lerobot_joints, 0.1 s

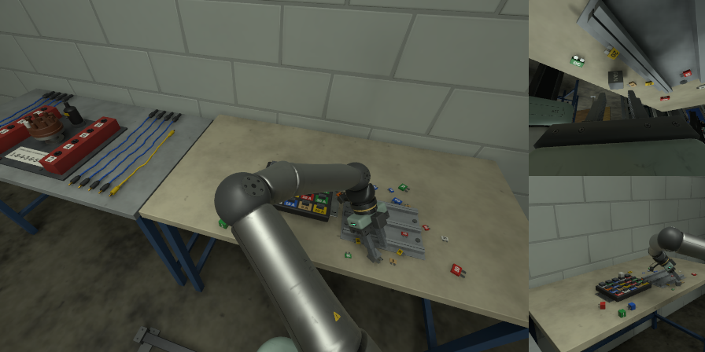R joints -58 69 -73 111 -148 -68 -81, 426 -44 52, -40 -49 -77, 78 -63 0, 40. Torso joints 519. Base. Camera 9 172 688, 67 20 -71, 28 -96 0
{"j1.pos": -58.5, "j2.pos": 68.8, "j3.pos": -73.2, "j4.pos": 111.1, "j5.pos": -148.0, "j6.pos": -68.3, "j7.pos": -80.8, "grip.pos": 36, "t1.pos": 518.9, "forward.pos": 0.0, "left.pos": 0.0, "turn_left.pos": 0.0}

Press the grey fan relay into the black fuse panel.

{"j1.pos": -59.1, "j2.pos": 75.3, "j3.pos": -73.7, "j4.pos": 108.9, "j5.pos": -146.8, "j6.pos": -70.8, "j7.pos": -80.9, "grip.pos": 36, "t1.pos": 520.1, "forward.pos": 0.0, "left.pos": -0.1, "turn_left.pos": 0.0}
